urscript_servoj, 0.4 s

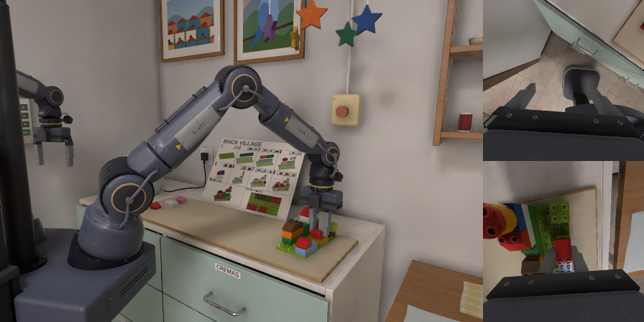R joints 51 32 -7 75 -9 57 -23, 334 -638 56, 0 0 -100, -49 -87 0, 30. L joints -18 2 -15 111 -21 69 11, 358 259 213, 0 0 -100, 0 -100 0, 110. Torso joints 537. Base. Camera -544 -595 400, 96 21 -17, 21 -98 0
servoj([0.8901, 0.5554, -0.1163, 1.3076, -0.1547, 0.9918, -0.4000]) # right
rq_move(184) # right
servoj([-0.3071, 0.0312, -0.2568, 1.9427, -0.3666, 1.2111, 0.1881]) # left
rq_move(0) # left
set_torso([0.537])
set_base([0.000, 0.000, 0.0000])

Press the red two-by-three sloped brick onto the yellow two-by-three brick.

servoj([0.8964, 0.5845, -0.1175, 1.3130, -0.1528, 0.9571, -0.4001]) # right
rq_move(254) # right
servoj([-0.3083, 0.0336, -0.2558, 1.9404, -0.3665, 1.2125, 0.1901]) # left
